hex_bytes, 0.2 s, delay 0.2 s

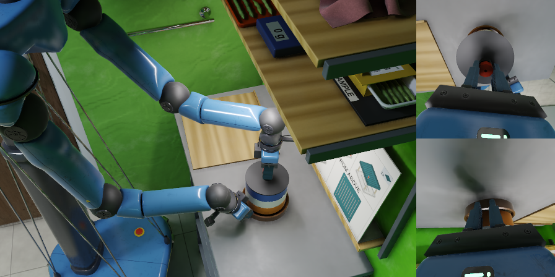R 75 1222 787, 39 86 33, -65 1 76, 20. L 144 1084 844, 0 100 0, -9 0 -100, 30. Base. Camera 1258, -3 74 67, 100 4 0

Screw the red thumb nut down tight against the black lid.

800800800800800800CA78008008008008008008E2800800800
